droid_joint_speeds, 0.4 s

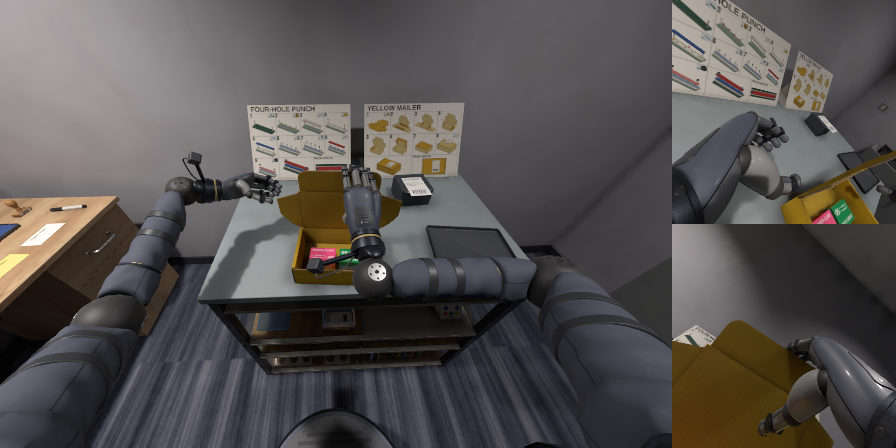R joints 63 33 -88 123 -40 -86 89, 566 -47 1086, 92 6 -39, 39 2 92, 96, tips 16 -12 123, 22 110 122, 4 107 125, -13 108 121, -28 105 102. L joints 49 29 -24 62 102 -66 12, 668 162 1021, -21 -92 -34, -98 22 2, 49, tips 15 -15 124, 21 -79 125, 4 -79 125, -12 -80 122, -28 -82 109. Torso joints 694. Base. Head -2 44. Camera 131 -3 1410, 72 -2 -69, -3 -100 0

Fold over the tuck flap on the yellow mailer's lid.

[-0.28, -0.06, -0.30, -0.24, -0.75, -0.12, 0.33, 0.00, 0.000, 0.000, 0.000, -0.003, -0.010, 0.005, -0.003, -0.001, 0.002, 0.000, 0.000, 0.000, 0.000, 0.000, 0.000, 0.02, -0.02, -0.01, -0.06, 0.00, -0.01, -0.03, 0.48, 0.000, 0.000, 0.000, 0.000, 0.000, 0.000, 0.000, 0.000, 0.000, 0.000, 0.000, 0.000, 0.000, 0.000, 0.000, 0.000, 0.000, 0.000, 0.000, 0.00, 0.00]
